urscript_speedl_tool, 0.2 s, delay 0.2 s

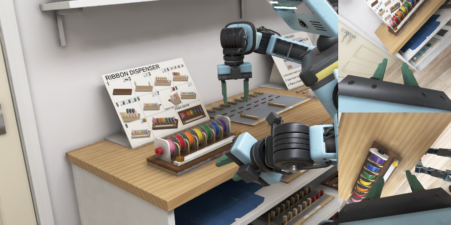R 200 353 1330, 0 100 -1, 100 0 -5, 60. L 104 377 816, -46 50 74, 71 71 -4, 40. Base. Camera 523, -2 28 96, 100 8 0

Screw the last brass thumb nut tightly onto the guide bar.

halt
